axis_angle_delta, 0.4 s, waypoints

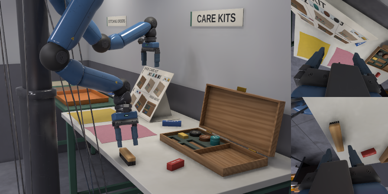R 113 -285 73, -12 -32 -94, 94 -35 0, 54. L 623 138 312, 0 0 -100, 0 -100 0, 94. Base. Camera -696 -1292 525, 65 73 -20, 74 -67 0

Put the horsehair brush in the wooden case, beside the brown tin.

right position: 0.0 0.2 -4.5
left position: 0.0 0.0 0.0
base: 0.0 0.0 0.0
